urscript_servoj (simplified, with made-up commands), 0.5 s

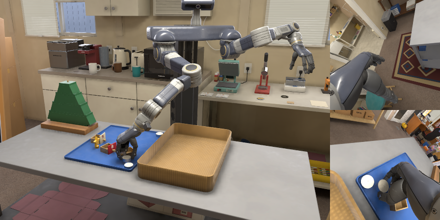R joints -5 75 105 58 -120 -47 65, 500 -526 34, 0 0 -100, -19 -98 0, 20, tips 15 23 124, 15 71 125, 6 43 71, -10 40 63, -21 39 57. L joints 4 110 79 101 -75 -106 -100, 366 472 336, 0 0 -100, -100 0 0, 96, tips 15 12 123, 21 -106 124, 4 -106 125, -13 -107 122, -28 -104 102. Torso joints 617. Base. Camera 1631 -737 629, -90 31 -32, 32 95 0
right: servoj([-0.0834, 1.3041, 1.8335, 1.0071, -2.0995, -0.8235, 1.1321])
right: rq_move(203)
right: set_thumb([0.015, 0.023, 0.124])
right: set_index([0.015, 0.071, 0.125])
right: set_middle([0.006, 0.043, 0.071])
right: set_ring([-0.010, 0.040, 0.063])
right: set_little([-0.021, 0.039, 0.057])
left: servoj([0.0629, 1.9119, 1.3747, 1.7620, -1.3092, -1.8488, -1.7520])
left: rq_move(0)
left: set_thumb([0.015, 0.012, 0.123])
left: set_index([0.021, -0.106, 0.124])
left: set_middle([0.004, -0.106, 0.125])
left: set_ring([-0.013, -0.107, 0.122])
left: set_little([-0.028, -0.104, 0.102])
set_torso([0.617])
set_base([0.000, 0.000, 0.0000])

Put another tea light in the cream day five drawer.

right: servoj([-0.1338, 1.4999, 1.9986, 1.2853, -2.0027, -0.5433, 0.5835])
right: rq_move(241)
right: set_thumb([0.015, 0.029, 0.123])
right: set_index([0.015, 0.063, 0.124])
right: set_middle([0.006, 0.043, 0.067])
right: set_ring([-0.010, 0.041, 0.059])
right: set_little([-0.021, 0.040, 0.054])
left: servoj([0.0628, 1.9111, 1.3756, 1.7628, -1.3085, -1.8480, -1.7527])
set_base([0.000, 0.000, 0.0002])
